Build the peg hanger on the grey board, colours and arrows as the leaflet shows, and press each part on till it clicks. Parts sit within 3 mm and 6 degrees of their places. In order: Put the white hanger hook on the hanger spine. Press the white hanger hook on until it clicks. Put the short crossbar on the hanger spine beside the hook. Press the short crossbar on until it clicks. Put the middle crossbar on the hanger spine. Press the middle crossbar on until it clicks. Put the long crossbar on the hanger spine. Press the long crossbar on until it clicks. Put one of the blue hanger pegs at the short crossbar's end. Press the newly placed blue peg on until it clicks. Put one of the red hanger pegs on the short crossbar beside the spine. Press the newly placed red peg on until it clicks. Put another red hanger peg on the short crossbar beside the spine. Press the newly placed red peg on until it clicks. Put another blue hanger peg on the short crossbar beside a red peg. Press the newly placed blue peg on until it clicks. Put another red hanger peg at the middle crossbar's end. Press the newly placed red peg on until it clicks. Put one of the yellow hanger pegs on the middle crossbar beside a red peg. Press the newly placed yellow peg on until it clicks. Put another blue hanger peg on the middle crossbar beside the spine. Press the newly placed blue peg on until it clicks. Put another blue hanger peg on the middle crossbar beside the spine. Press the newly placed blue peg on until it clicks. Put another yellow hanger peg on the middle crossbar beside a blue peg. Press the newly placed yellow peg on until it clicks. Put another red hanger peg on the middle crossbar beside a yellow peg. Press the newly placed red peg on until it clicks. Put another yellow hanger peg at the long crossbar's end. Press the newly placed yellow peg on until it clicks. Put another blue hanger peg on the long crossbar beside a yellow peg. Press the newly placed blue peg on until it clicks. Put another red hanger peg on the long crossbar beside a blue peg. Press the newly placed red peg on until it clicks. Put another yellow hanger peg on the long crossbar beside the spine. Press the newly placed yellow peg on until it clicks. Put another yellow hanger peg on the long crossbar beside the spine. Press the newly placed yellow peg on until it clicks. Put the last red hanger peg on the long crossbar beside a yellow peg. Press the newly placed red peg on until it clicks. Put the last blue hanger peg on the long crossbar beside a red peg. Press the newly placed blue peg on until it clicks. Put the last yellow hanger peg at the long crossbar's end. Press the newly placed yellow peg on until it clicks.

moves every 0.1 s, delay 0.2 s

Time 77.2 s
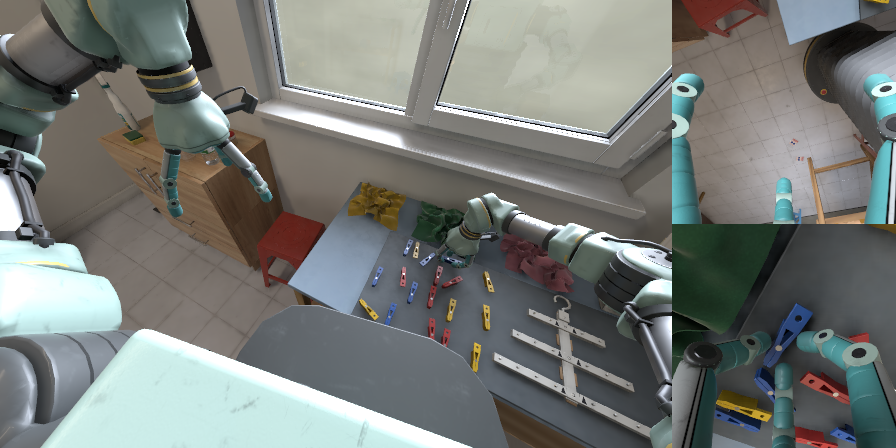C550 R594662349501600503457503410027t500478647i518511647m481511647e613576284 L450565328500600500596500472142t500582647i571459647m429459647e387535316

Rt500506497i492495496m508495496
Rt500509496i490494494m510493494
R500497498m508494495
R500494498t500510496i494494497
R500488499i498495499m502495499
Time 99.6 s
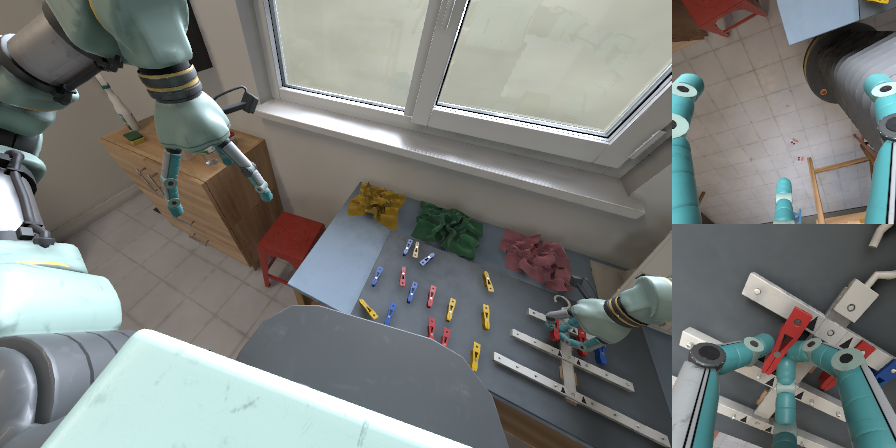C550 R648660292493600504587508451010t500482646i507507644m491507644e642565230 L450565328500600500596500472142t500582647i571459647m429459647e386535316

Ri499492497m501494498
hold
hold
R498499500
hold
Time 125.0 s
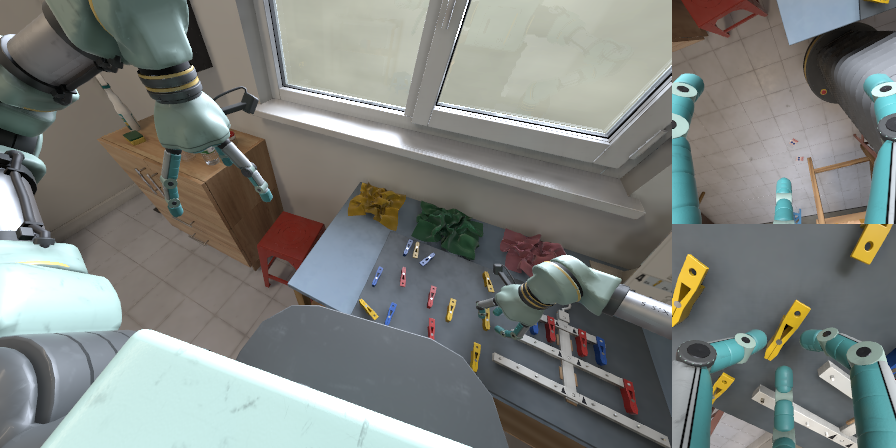C550 R607659300497600501594503465035t500474647i522512647m478513647e639571243 L450565328500600500596500472142t500582647i571459647m429459647e387535316

R500512499t500510500m505497500
R499514499t500505500i495497500
R500510500t500505500i495497500m505497500
Rt500503500i495497500m505497500
R500501499t500504499i497498498m504498498
Rt500507497i494496496m507496496
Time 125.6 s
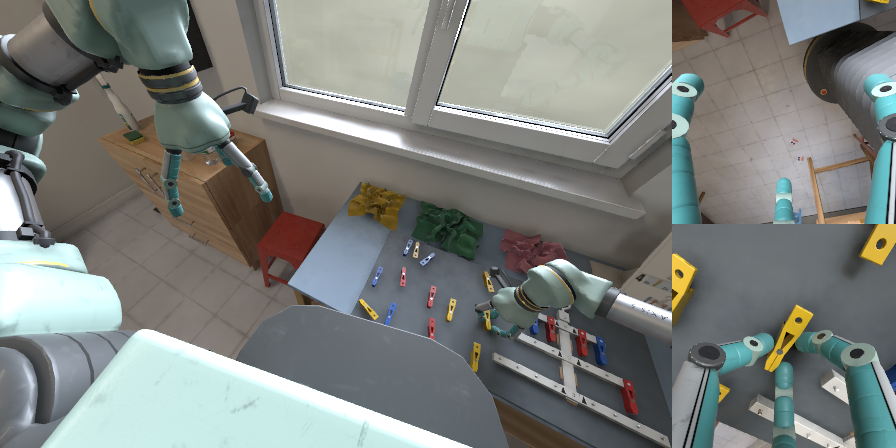C550 R607663300497600501594503465023t500481647i517510647m482510647e638574243 L450565328500600500596500472142t500582647i571459647m429459647e387535316

Rt500509495i492494494m509494494
R500497499t500508496i492495495
R500494499t500509496i493494496m507494496
R500488500
R501483498i497495498m503495498
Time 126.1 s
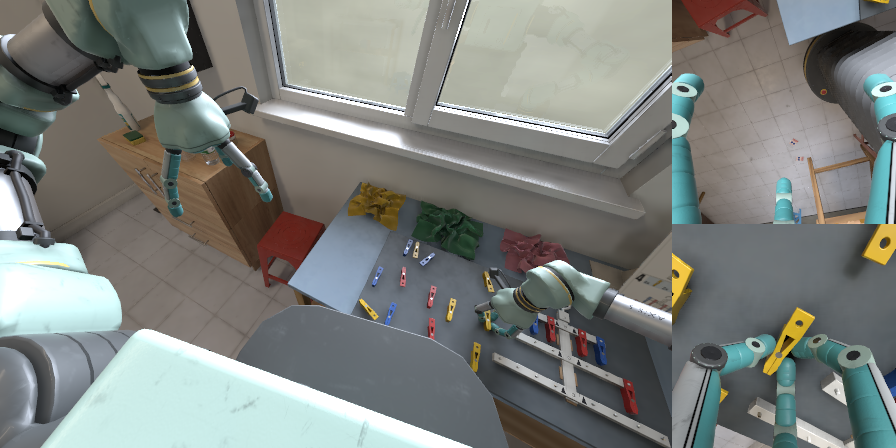C550 R607664300497600501594503465013t500483646i511509644m490509644e638574243 L450565328500600500596500472142t500582647i571459647m429459647e387535316

R510479491501501500500
R523479481501502501500
R540484470501504501500
R552492461500504502500t500510496i499495499m501494499
R559498456500505502500
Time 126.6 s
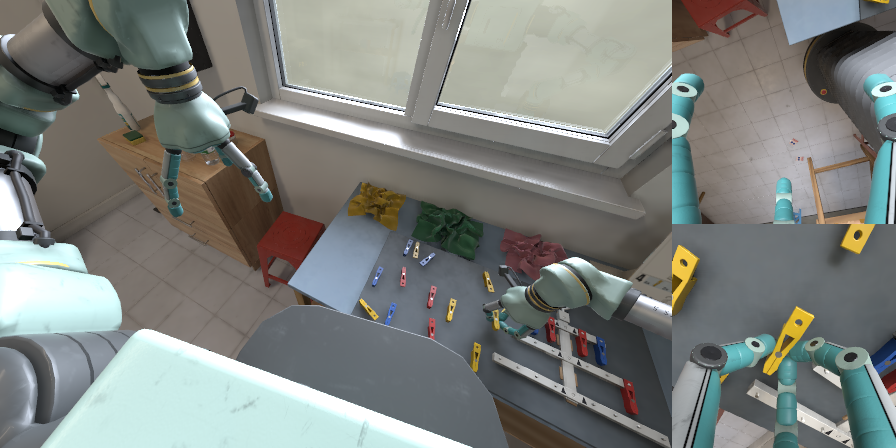C550 R611657298497600502593503464011t500483646i508508643m492508643e640570238 L450566328500600500596500472142t500582647i571459647m429459647e387535316

R560499455500505502500
R560499456501505501500
R559499456501505501500
R559502455501505501500i499494498
R558505456500505501500
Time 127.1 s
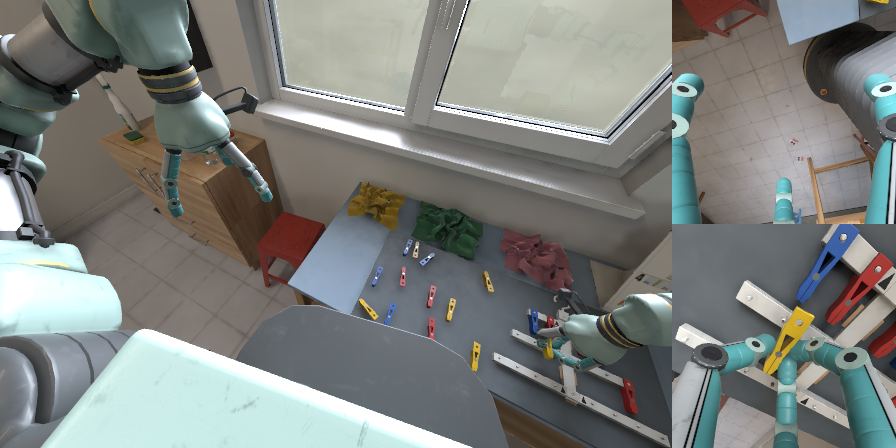C550 R635655280494600503590507458011t500483646i508508643m492508644e643563216 L450565328500600500596500472142t500582647i571459647m429459647e387535316

R550510462500504501500
R539512470500503500500
R523509482
hold
Ri500493499m501493498
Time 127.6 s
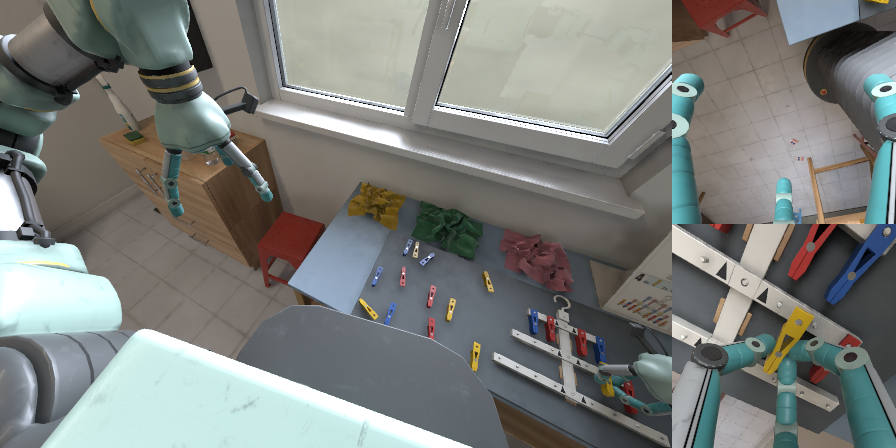C550 R659659262492600504587509452011t500483646i509508643m492508644e642560206 L450565328500600500596500472142t500582647i571459647m429459647e387535316

hold
hold
Rt500509496i497495498m502495498
hold
hold
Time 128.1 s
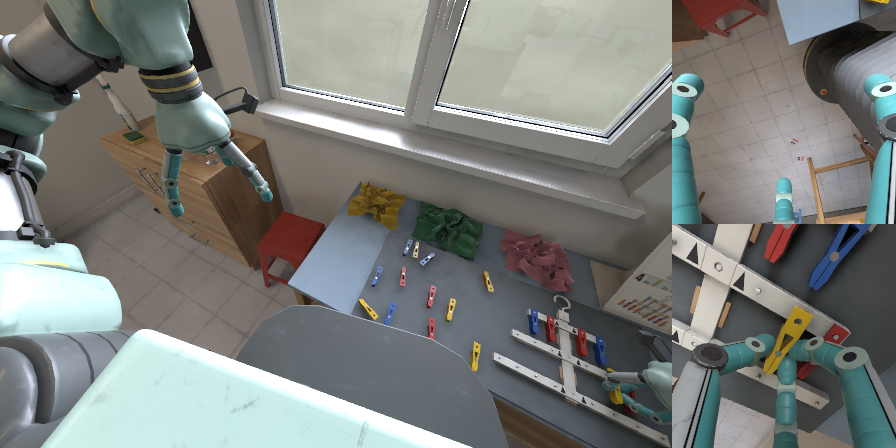C550 R662660260493600504587508451011t500482647i509508644m492508644e642560206 L450565328500600500596500472142t500582647i571459647m429459647e387535316

R498499500
hold
hold
hold
R499502499
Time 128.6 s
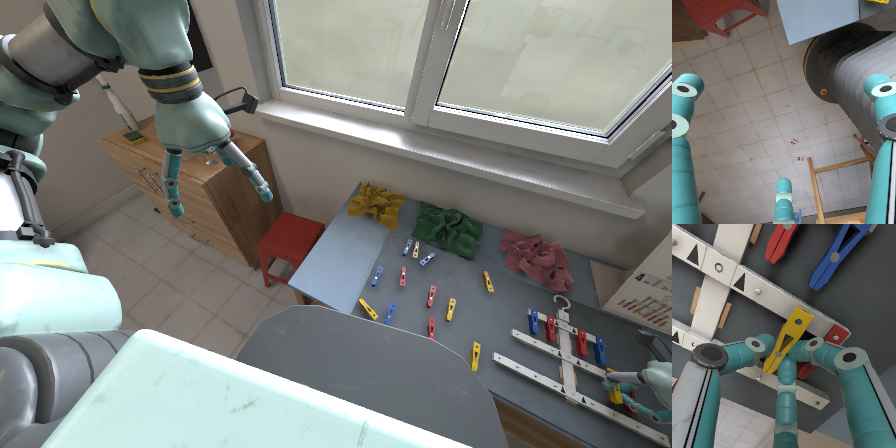C550 R662660260493600504587508451011t500482647i508508644m492508644e642560206 L450565328500600500596500472142t500582647i571459647m429459647e387535316

R499506499
R499508499
R500507500
hold
R499501500
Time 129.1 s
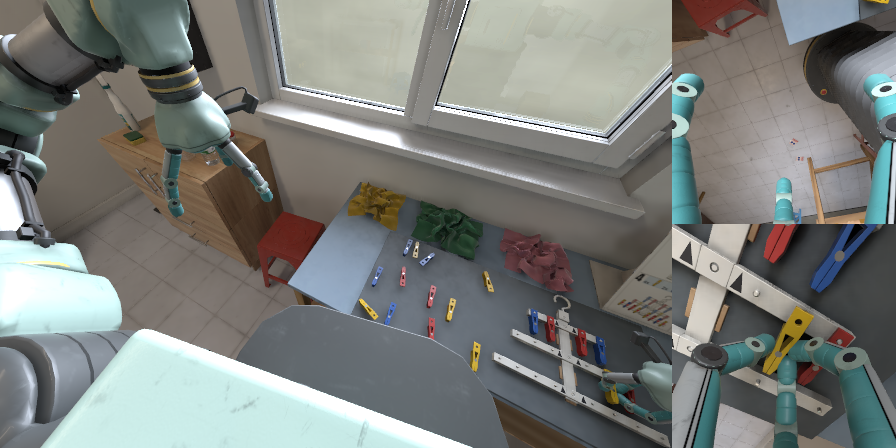C550 R661663260493600504587508451011t500482647i508508644m492508644e642561207 L450565328500600500596500472142t500582647i571459647m429459647e387535316

hold
hold
R498499499t500505498i499497499m501498499
R498499498t500499500i500499500m501500500
R498498497t500498500i501501500m499501500
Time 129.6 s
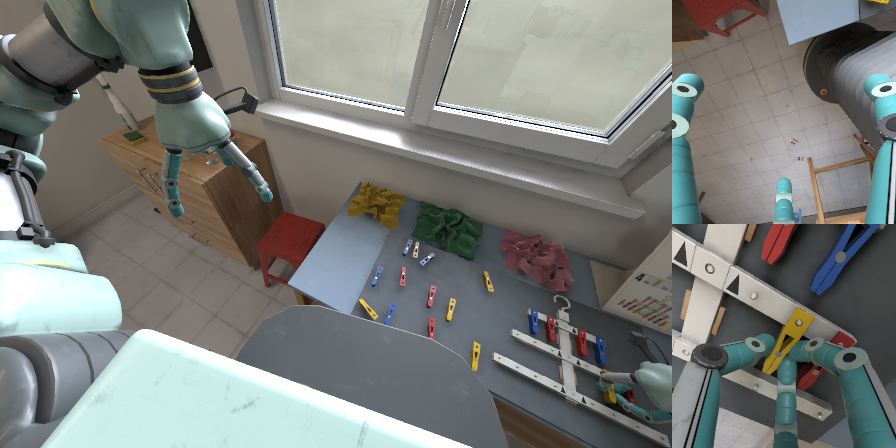C550 R662664260493600504587508451011t500482647i508508644m492508644e642561207 L450565328500600500596500472142t500582647i571459647m429459647e387535316

R498494496t500497500i503501500m497501500
R498485497500500499500t500497500i504502500m496502500
R501477500499500497500t500493500i509504501m490504501
R511479505494500490500t500493500i511504502m489504502
R520488510490500483500i510503502m489504502
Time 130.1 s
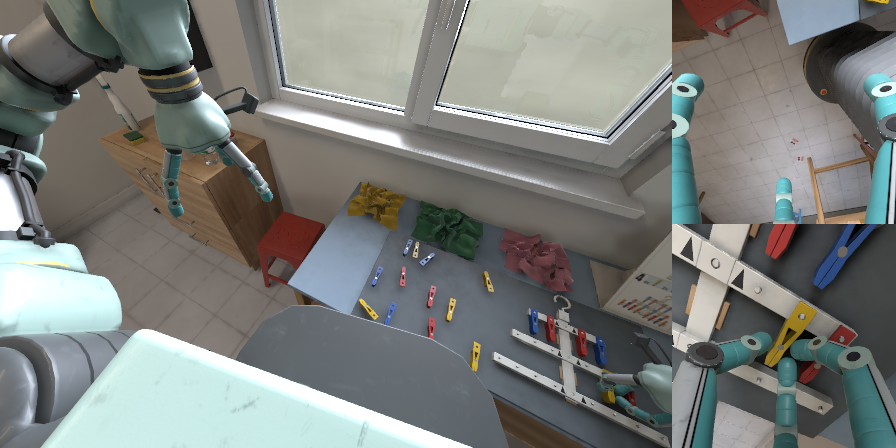C550 R661661259493600504587508451018t500478647i511510644m489510644e642560206 L450565328500600500596500472142t500582647i571459647m429459647e386535316

R521497512490500482500i507502502m493502502
R515502509493500486500i504501501m496501501
R507507504i503501501m497500501e502504517
R502511500e501503513
R500513499500500499500e500505510
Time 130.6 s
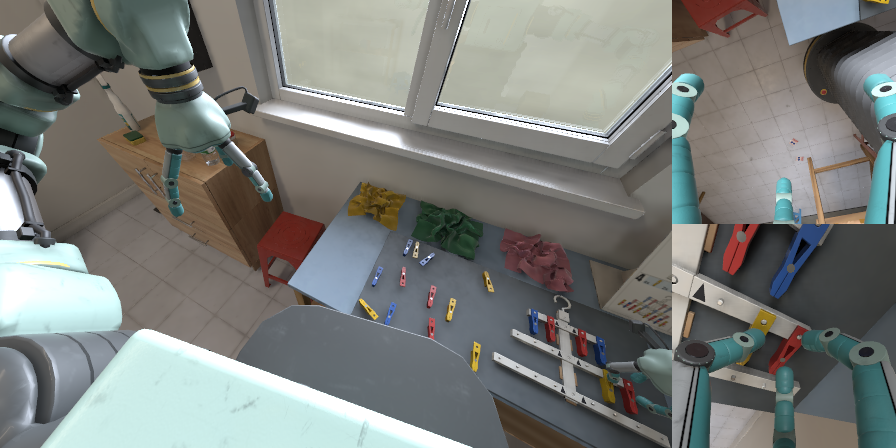C550 R669658263514599492586484452038t500472647i523514646m477514646e643561210 L450566328500600500596500472142t500582647i571459647m429459647e387535316

R500515498
R502515497t500496502
Rt500494503
Rt500491504
Rt500490505
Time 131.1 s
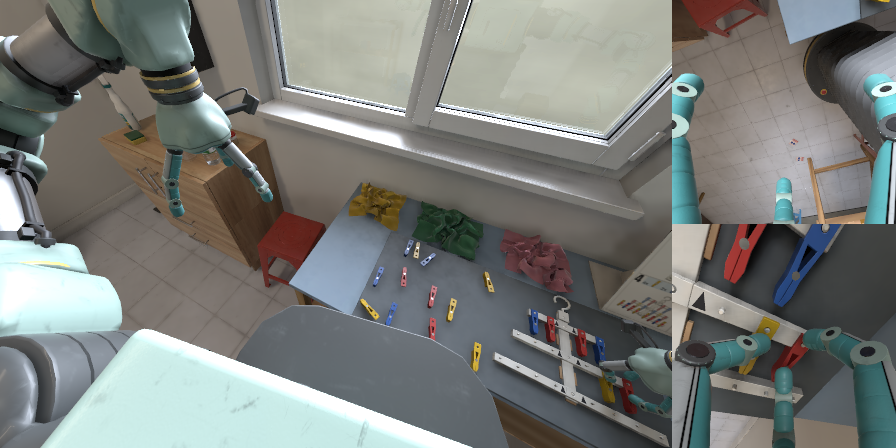C550 R670660264514599493586484452035t500478643i524514647m476513647e645562213 L450566329501600500596499472142t500582647i571459647m429459647e388535317

Rt500488506
R504510496t500493505i499499500m502500500
R504502496t500495503i496497499m504498499
R501492497t500499501i492495497m509495497
R490485501t500504499i488493495m512493495
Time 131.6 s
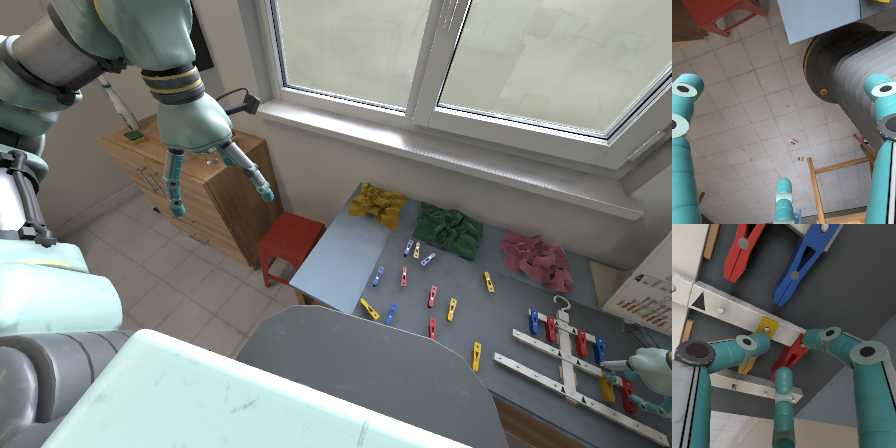C550 R670660264514599493586485452035t500478644i524514647m477513647e644562213 L450566329500600500596500472142t500582647i571459647m429459647e389535317

R472480506500500500500
R451483512501500501500t500497502i506503502m494503502
R436489517501500502500i509505504
R428495521501500503500
R427498522501500503500
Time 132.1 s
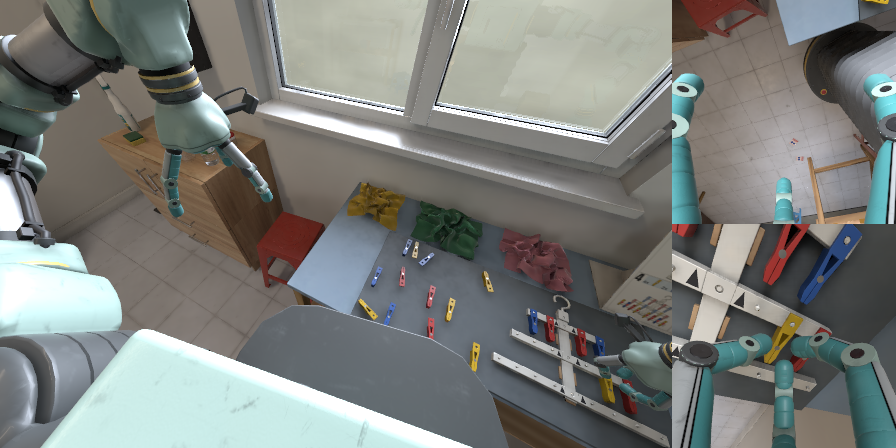C550 R658655266514599493586485452024t500477645i516509644m484509644e642560210 L450565328500600500596500472142t500582647i571459647m429459647e386535316

R427499521502500503500
R427499521502500503500e499512533
R427499520502499504500e498512537
R427499520502499504500
R427499520
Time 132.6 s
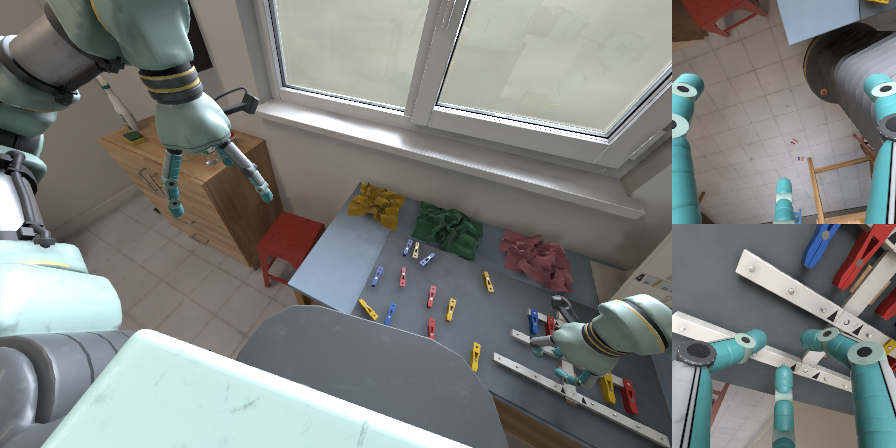C550 R625654276510599495587489451035t500474647i522513646m478512646e643564219 L450566328500600500596500472142t500582647i571459647m429459647e387535316

R427499521501500503500
R428499521501500503500
R428499521502500504500
R428499520502500504500
R427498520502499504500
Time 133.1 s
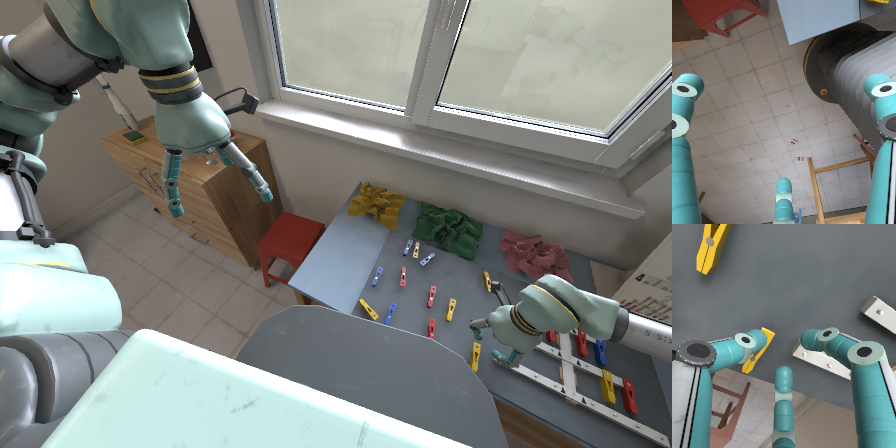C550 R593654286505600497587494452035t500474647i522513646m478512646e640572239 L450566328500600500596500472142t500582647i571459647m429459647e387535316

R427498520502499503500
R427499520502499503500
R428502521502500503500
R430505520501500503500
R439509517501500503500
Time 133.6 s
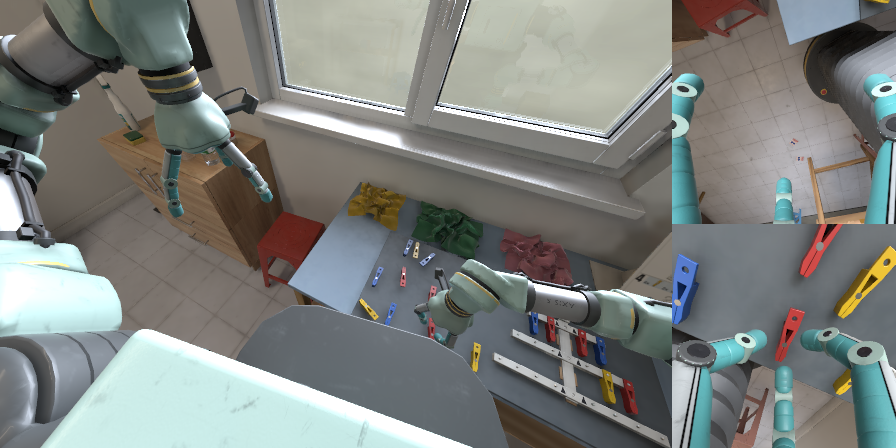C550 R561654295500600500588500453035t500474647i522513646m478512646e626583265 L450566328500600500596500472142t500582647i571459647m429459647e387535316

R452512512
R472509507502500502500
hold
R499500500501500501500
hold
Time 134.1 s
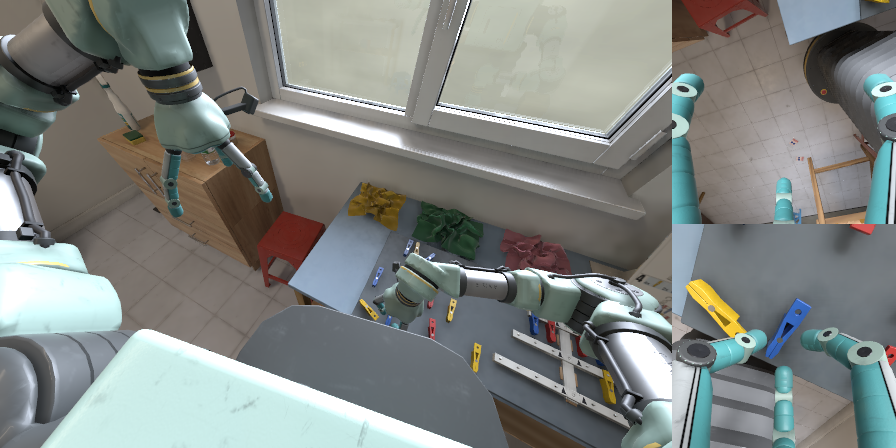C550 R539659302497600501588503453035t500474647i522513646m478512646e608591281 L450566328500600500596500472142t500582647i571459647m429459647e387535316

hold
hold
hold
R501499498
R502499498
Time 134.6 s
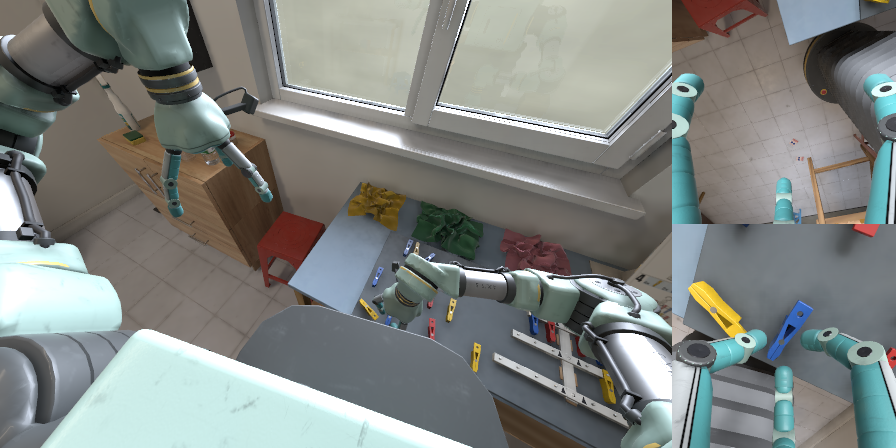C550 R538659302497600502588504453035t500474647i522513646m478512646e607592281 L450566328500600500596500472142t500582647i571459647m429459647e387535316

hold
hold
R501499499
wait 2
R501506499t500508500i496498500m506497501
R502513499t500510500m508496501
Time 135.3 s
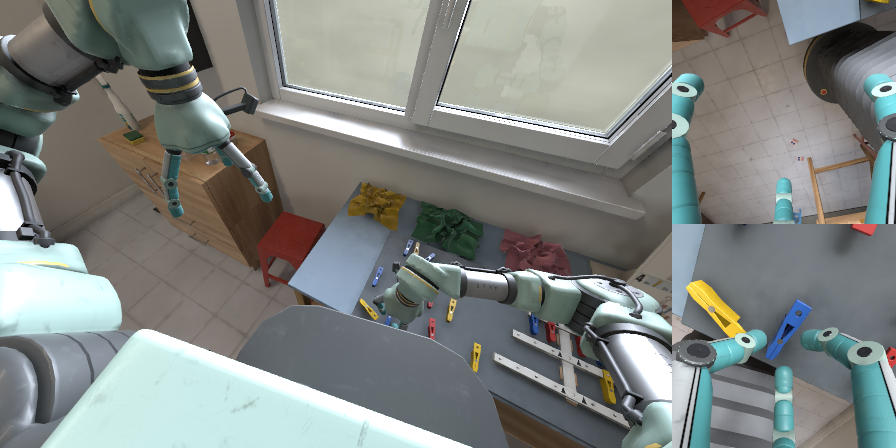C550 R539659302497600502588504453035t500474647i522513646m478512646e608592281 L450566328500600500596500472142t500582647i571459647m429459647e387535316

R502515498t500505500i496498500m504498500
R501511499t500504500i496497500m505497500
Rt500500499i496497500
R500502499t500501500i498499500m501499500
Rt500504498i497498498m504497497
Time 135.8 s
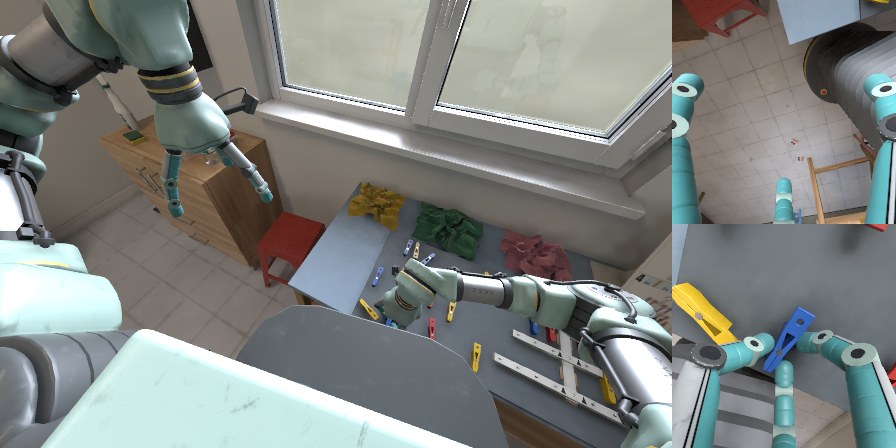C550 R539664302497600502588504453022t500481647i517510647m484509647e607594280 L450566328500600500596500472142t500582647i571459647m429459647e387535316

Rt500508497i493496496m507495495
R500497499t500510496i491494495m510494494
R501494499i493494496m507494496
R501488499t500509496i496494497
R503483498i499494499m501494499
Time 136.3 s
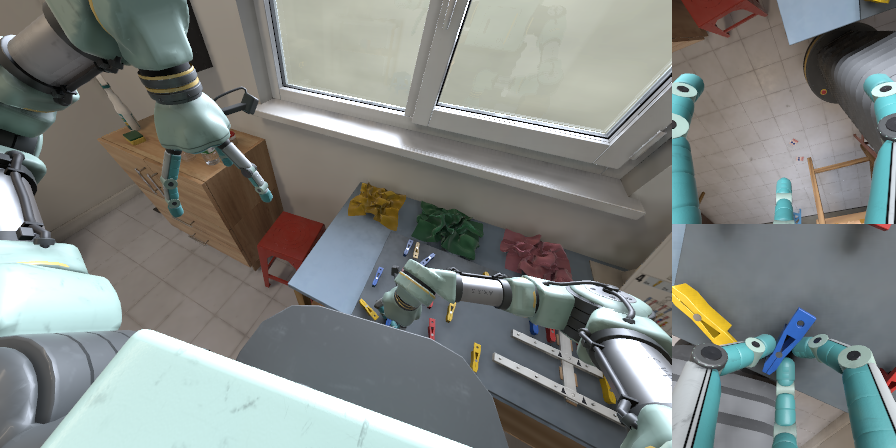C550 R539664302497600502588504453014t500483646i511509644m490508644e607595280 L450566328500600500596500472142t500582647i571459647m429459647e387535316

R514479494m501493499
R529479490
R548484484
R561492479i500493498m501492498
R569497477500501501500
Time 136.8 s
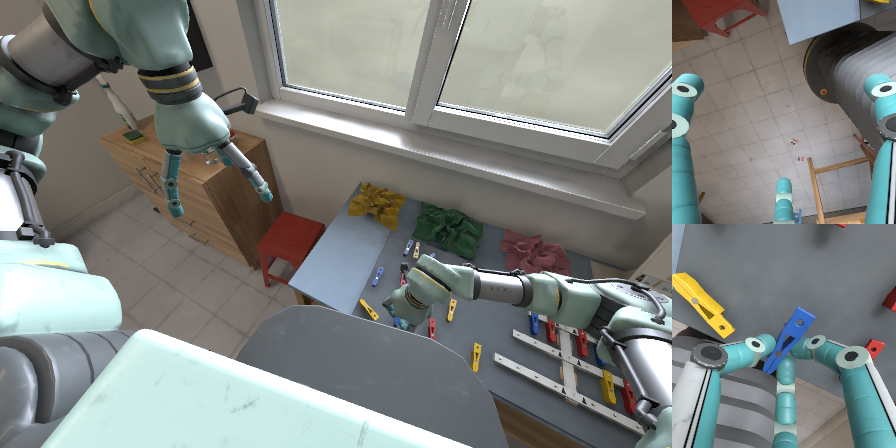C550 R545656300497600502588504453013t500483646i511508644m490508645e612590278 L450566328500600500596500472142t500582647i571459647m429459647e387535316

R570499476
R570499476
R570499476500500501500i501494499m500493498
R570499476
R570499476501500501500
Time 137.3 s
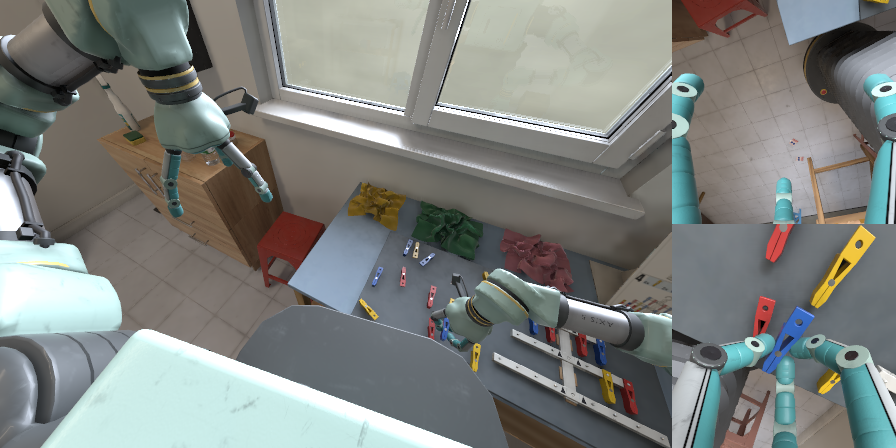C550 R575655290496600502588505452013t500482647i511508644m490507645e632581254 L450566328500600500596500472142t500582647i571459647m429459647e387535316

R570499476
R571499477501501500500t500511495i502494499m499493498
R570499477
R570499476
R569499476501500501500
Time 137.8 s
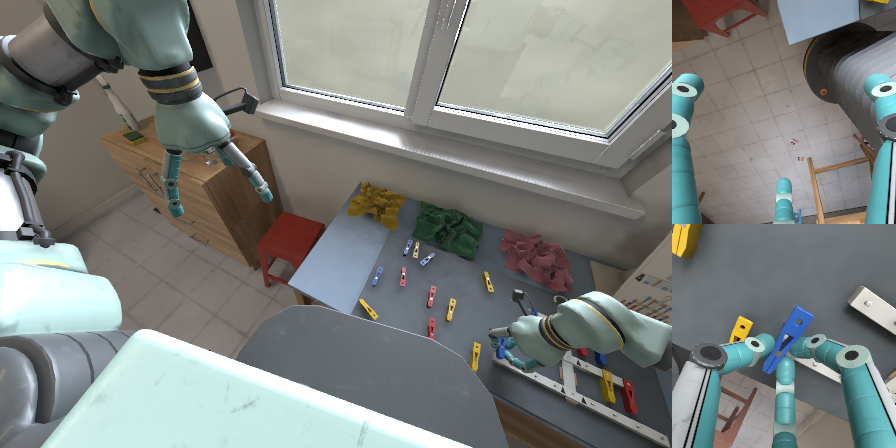C550 R607655280494600503587506452013t500482646i512508644m490507644e642569225 L450566328500600500596500472142t500582647i571459647m429459647e387535316

R570499477
R570502477
R568505477
R558510479500500500500
R546512484
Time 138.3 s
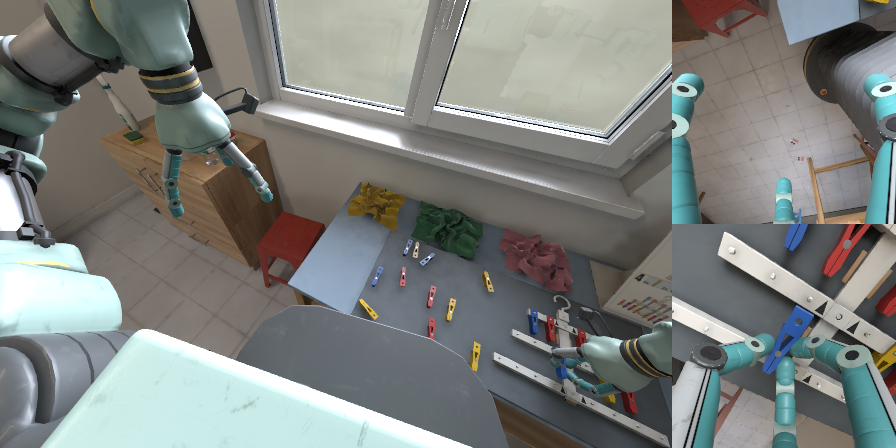C550 R638656270493600504587508451013t500482646i512508644m490507644e643561208 L450566328500600500596500472142t500582647i571459647m429459647e387535316

R527510491
hold
R501500499
hold
hold
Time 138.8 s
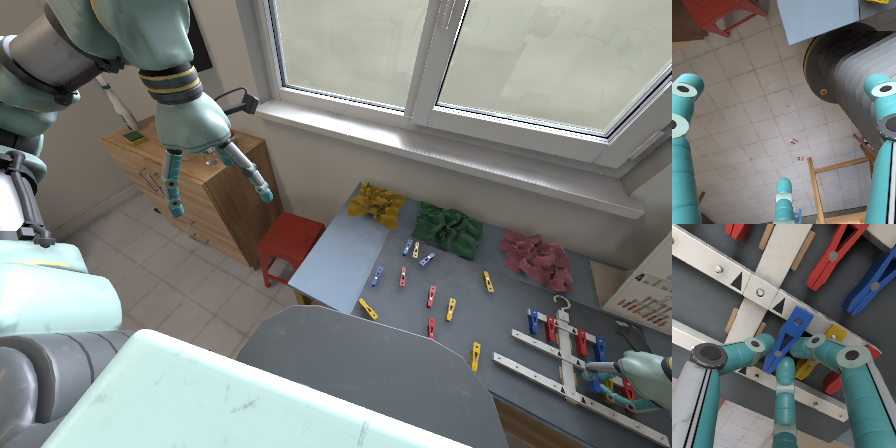C550 R653660265492600504587509452013t500482646i512508644m490507644e642561207 L450566328500600500596500472142t500582647i571459647m429459647e386535316

hold
hold
R498498499
R497498500
hold
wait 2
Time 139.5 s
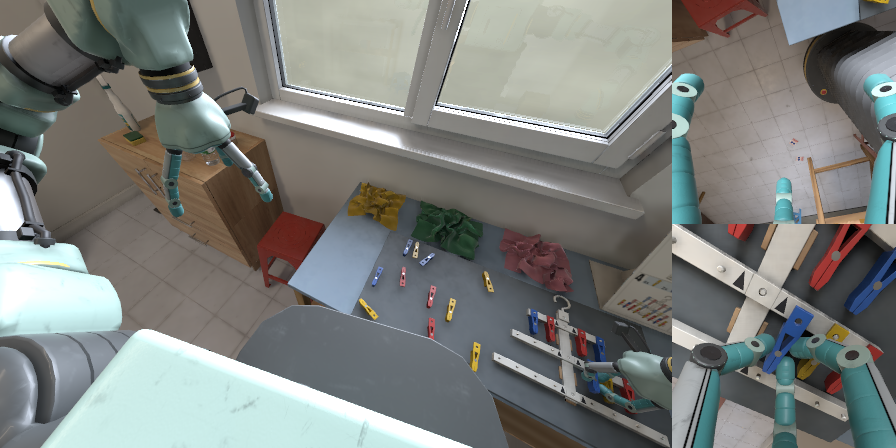C550 R653660265493600504587508451013t500482646i512508644m490507644e642561207 L450566328500600500596500472142t500582647i571459647m429459647e387535316

R500503499501500500500
R500507499
R500509499
R499507499
hold
hold
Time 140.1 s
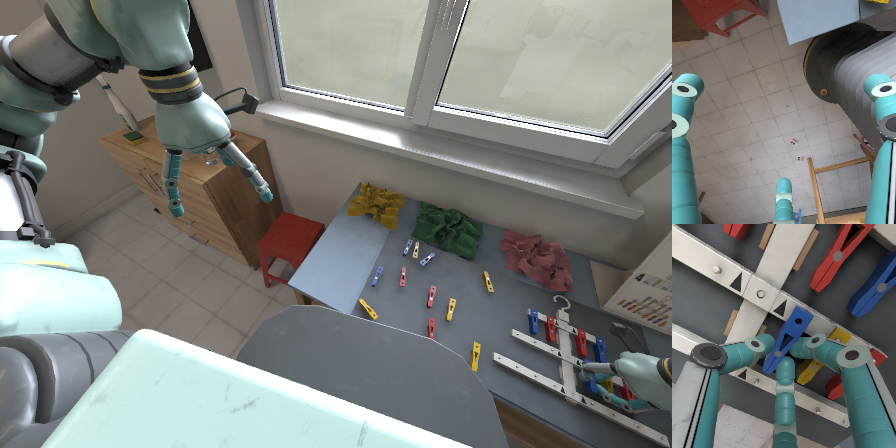C550 R653663265493600505587509452013t500482646i512508644m490507644e642562208 L450566328500600500596500472142t500582647i571459647m429459647e387535316

R499499500
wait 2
R499499499t500509496i500497500m500496500
R499499498t500503499i500498500m500498500
R498498497t500499500i501500500m499500500
R498495496t500498500i502501500m498501500
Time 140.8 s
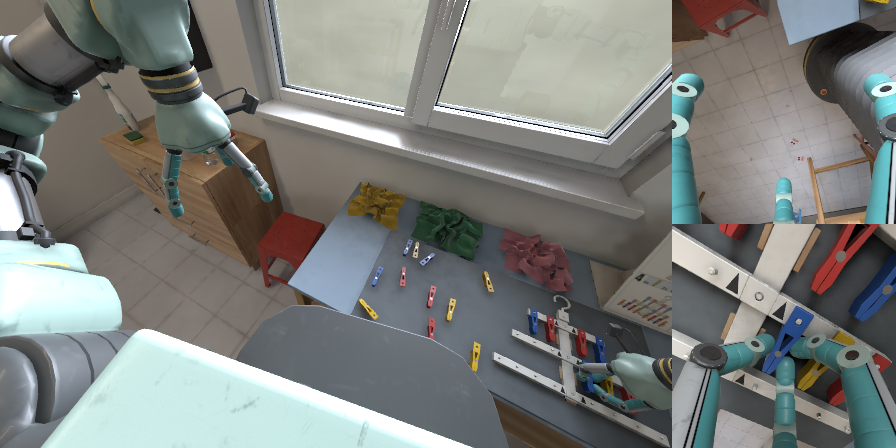C550 R653664265493600505587509452013t500482646i512508644m490507644e642562208 L450566328500600500596500472142t500582647i571459647m429459647e387535316

R499486497t500497500i504502500m496501500
R501477499499500498500t500496500i504502500m495502500
R510479506494500490500t500492500i509504501m490505501
R519488511489500482500t500494500i508504502m490505502
R520497513489500481500i507503502m492504502
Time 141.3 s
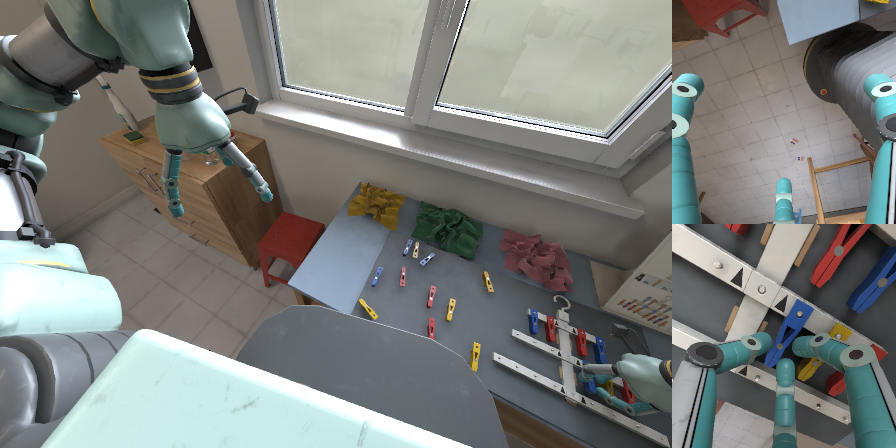C550 R653660264493600504587508452020t500478647i515510644m487509644e642560206 L450566328500600500596500472142t500582647i571459647m429459647e387535316

R515502509492500486500m495502501
R507507504e501505517
R502512500499500497500i502501500
R500513499
R501516498i501500500
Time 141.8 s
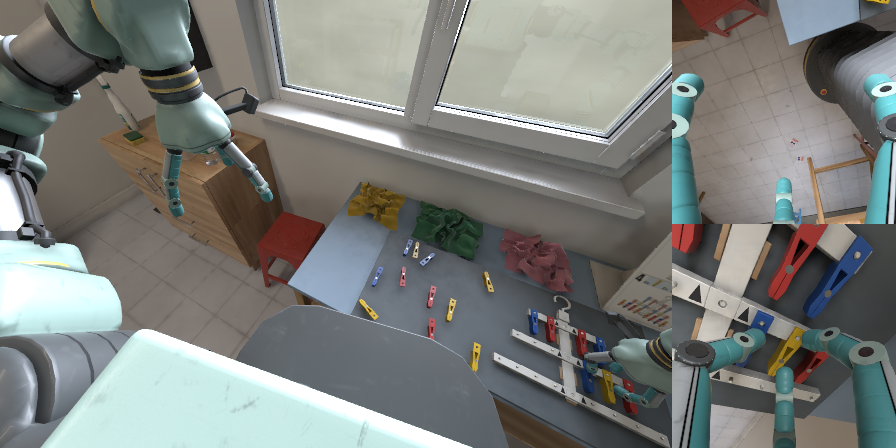C550 R660659267514599492586484452038t500472647i523514646m477514646e643563213 L450566328500600500596500472142t500582647i571459647m429459647e387535316

Rt500496502
R504514497t500493503
Rt500491504
Rt500489505
Rt500487506
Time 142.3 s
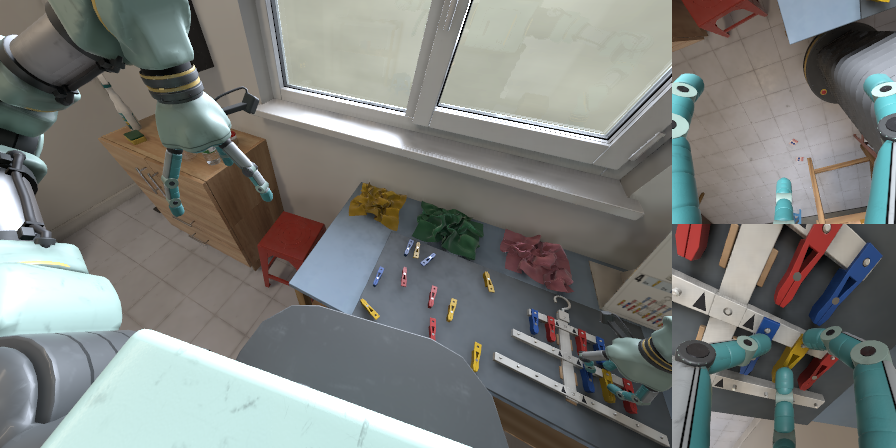C550 R661660269514599493586485452035t500479643i524514646m476514646e645564215 L450566329501600500596499472142t500582647i571459647m429459647e389535317

R505510496t500492506i498499500m501499500
R504502496t500494504i496498499m503498499
R502492497t500498502i492496497m507495497
R490485503t500503500i489494496m511493496
R473480512500500500500t500506498
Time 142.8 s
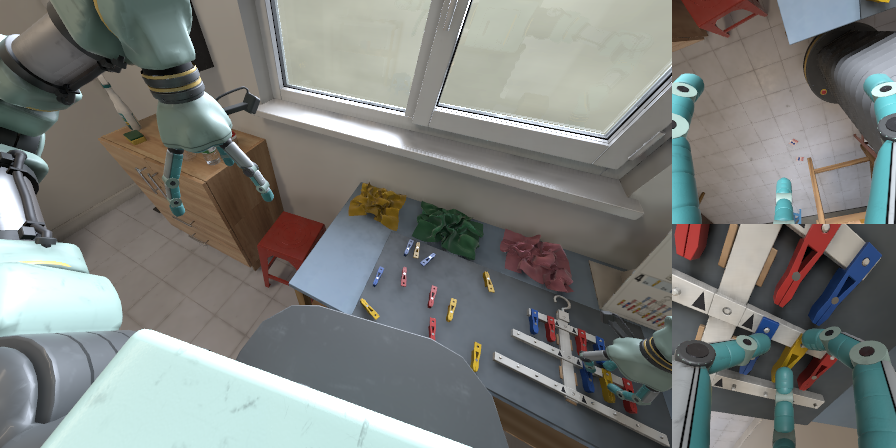C550 R661660269513599493586485452034t500477644i523513646m477513646e644563215 L450566329500600500596500472142t500582647i571459647m429459647e389535317

R452482523501500501500i494496498m506496498
R438489529501500502500t500495503i508505504m492505504
R429496534501500502500
R428499535501500503500i509505503
R429499535502500503500t500498500
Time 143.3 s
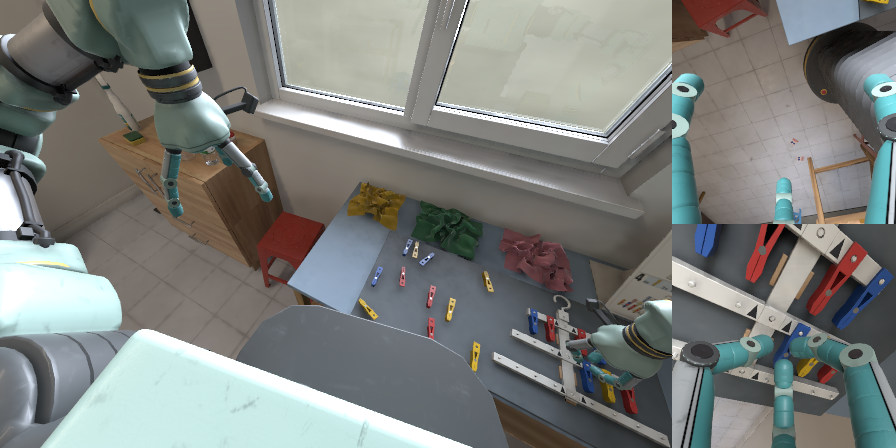C550 R647654275513599493586485452018t500480644i514508643m486507643e643563217 L450565328500600500596500472142t500582647i571459647m429459647e386535316

R430499534502500503500
R429499534502499503500
R428499534501499504500
R428498535502499504500
R429498535e476516559
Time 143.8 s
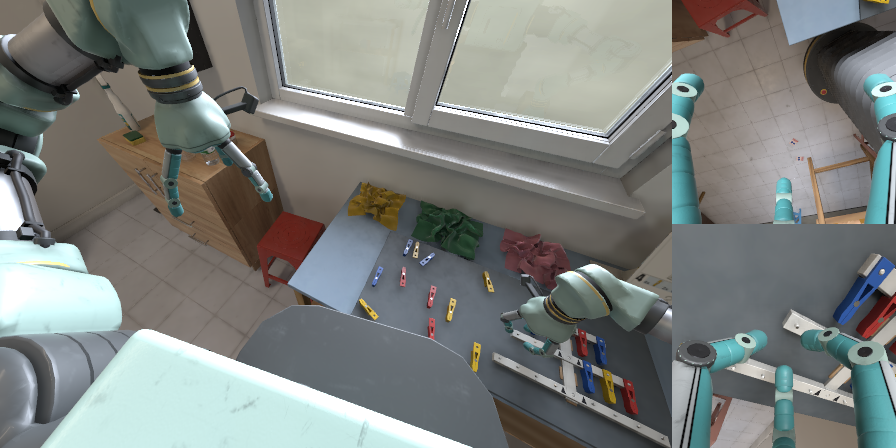C550 R615654291509599495587490452035t500474646i522513646m478513647e640570235 L450565328500600500596500472142t500582647i571459647m429459647e387535316

R429499535502500503500
R429499534502500503500
R430499533502500504500
R430499533
R430498534502500503500
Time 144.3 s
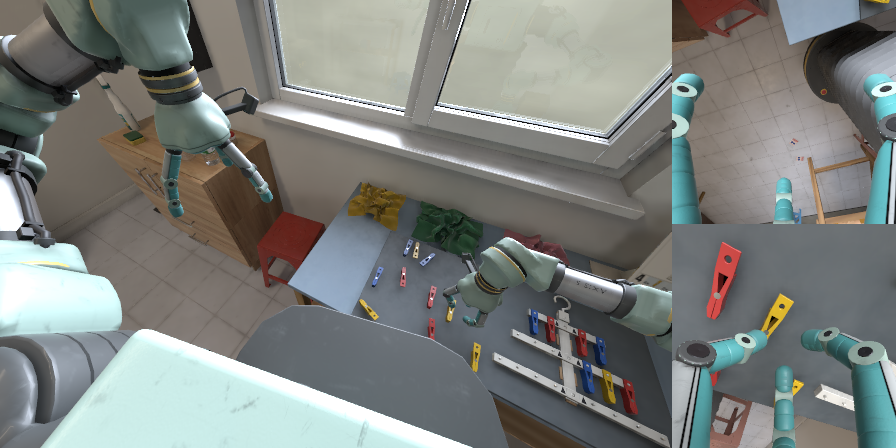C550 R583655307504600498588495452035t500474646i522513646m478513647e630578261 L450566328500600500596500472142t500582647i571459647m429459647e387535316

R429499534502499503500
R430501534502499504500
R432505533502499503500
R441509528502500503500
R454512522
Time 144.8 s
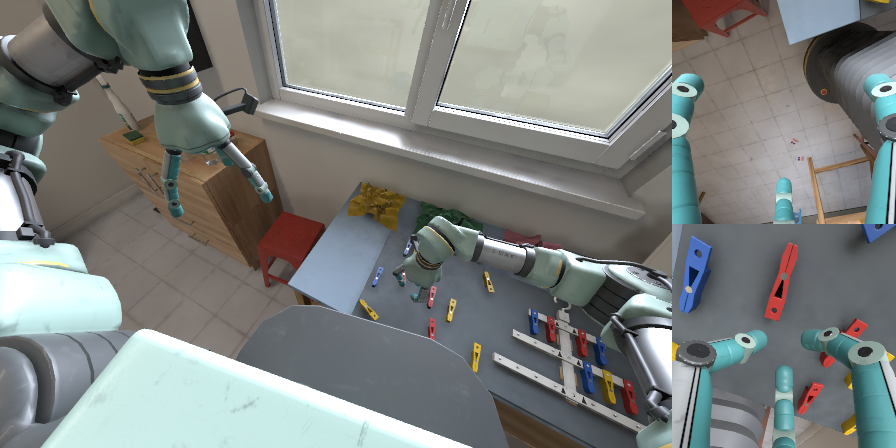C550 R552655322500600500588500453035t500474646i522513646m478513647e609584284 L450566328500600500596500472142t500582647i571459647m429459647e387535316

R473510512
R489505505501500501500
R499500500
hold
hold
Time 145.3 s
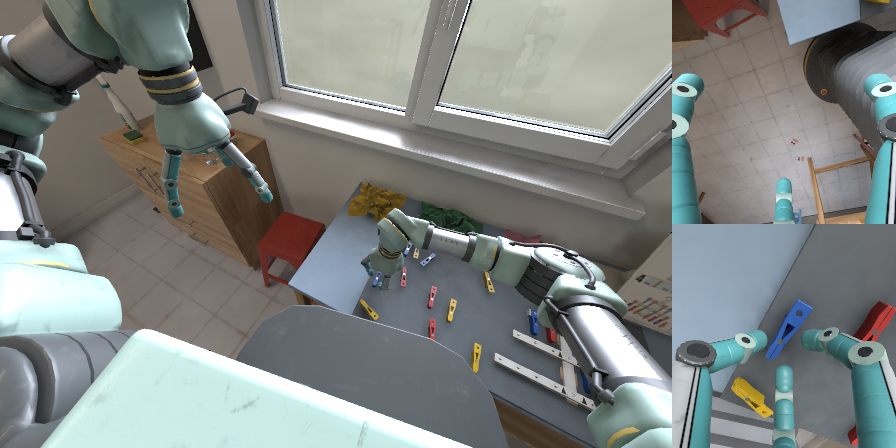C550 R533659332497600501588503453035t500474646i522513646m478513647e593589293 L450566328500600500596500472142t500582647i571459647m429459647e387535316

hold
hold
R501499499
hold
R502499498
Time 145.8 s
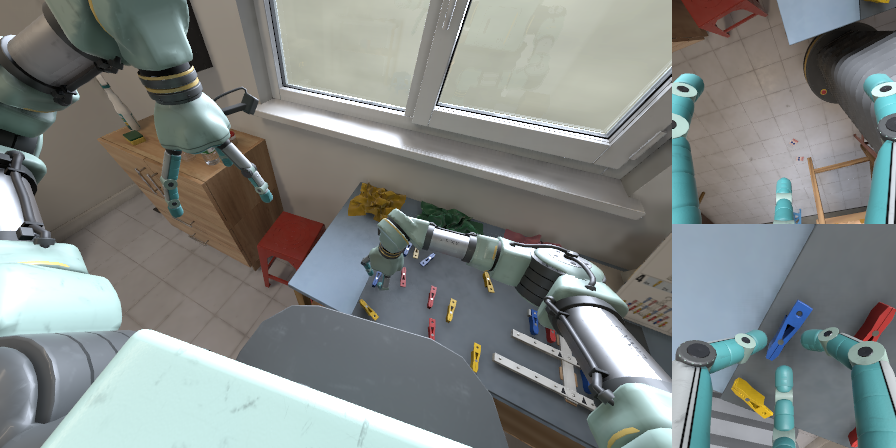C550 R533659332497600502588503453035t500474646i522513646m478513647e593589293 L450566328500600500596500472142t500582647i571459647m429459647e387535316

hold
hold
hold
R501505499t500503500i497498500m504498500
R501511499t500510500i491495500m505497500
R501514499i492495500
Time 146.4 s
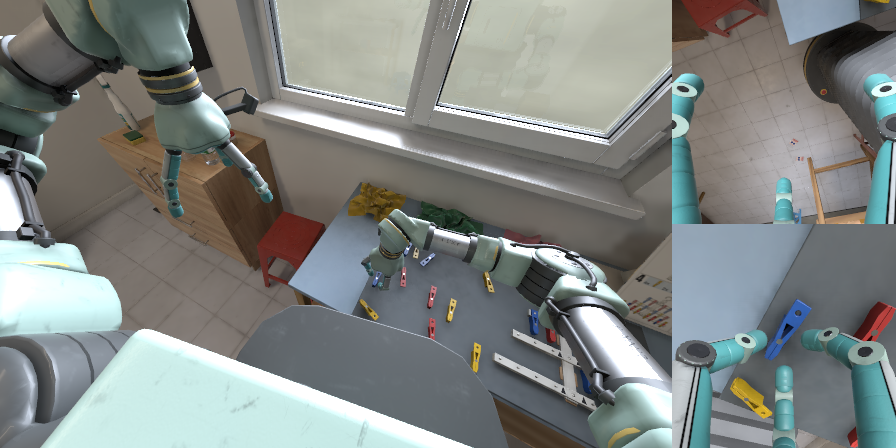C550 R534659332497600502588504453035t500474646i522513646m478513647e594589293 L450566328500600500596500472142t500582647i571459647m429459647e387535316

R501510499t500504500i496498500m505497500
R501505499i499499499m503498499
R501502499t500503498i496497497m506497497
Rt500508496i492494495m508495495
Rt500508496m508495496
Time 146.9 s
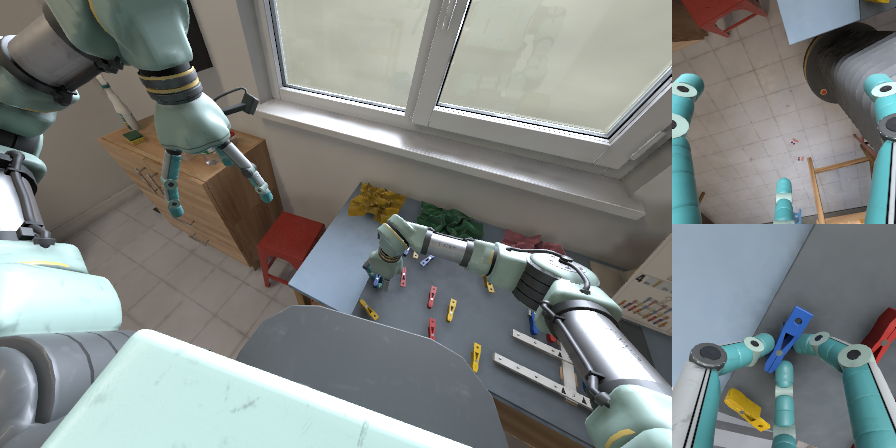C550 R534664332497600501588503453021t500481647i515509646m484510647e593592292 L450566328500600500596500472142t500582647i571459647m429459647e387535316

R500497499t500509496i494494497m505495497
R500494499i497495498m502495498
R500488499i498494499m501494499
R503483498e504494501
R513479492t500507497i495495497m505495497
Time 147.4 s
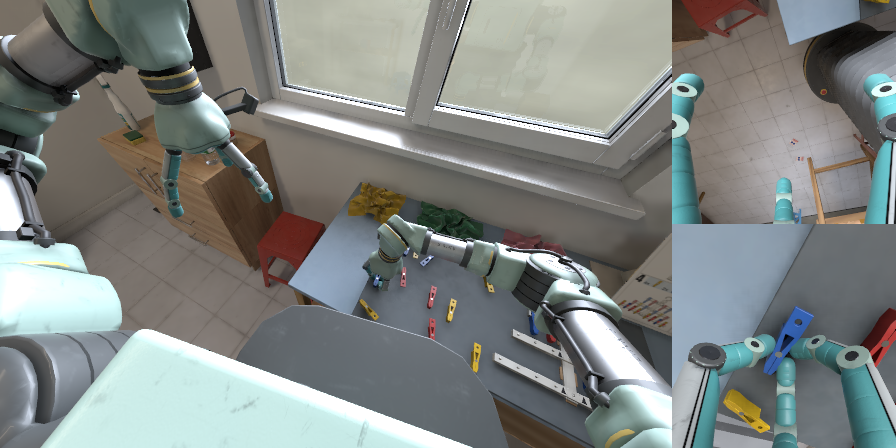C550 R534664332497600502588503453014t500482646i511508644m489508644e593591292 L450566328500600500596500472142t500582647i571459647m429459647e387535316

R526478484
R544484475
R556491468500501501500
R564498464
R565499463500501501500
